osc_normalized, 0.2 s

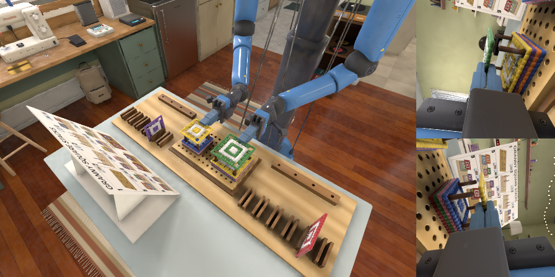R 519 -66 112, 100 0 0, 0 0 100, 6. L 498 84 111, 100 0 0, 0 0 -100, 6. Base. Camera 891 278 634, -48 -43 -77, -64 76 -2

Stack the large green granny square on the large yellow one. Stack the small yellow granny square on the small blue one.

[-0.003, 0.002, -0.004, 0.000, 0.000, 0.000, 1.00, -0.001, 0.001, -0.005, 0.000, 0.000, 0.000, 1.00, 0.000, 0.000, 0.000]
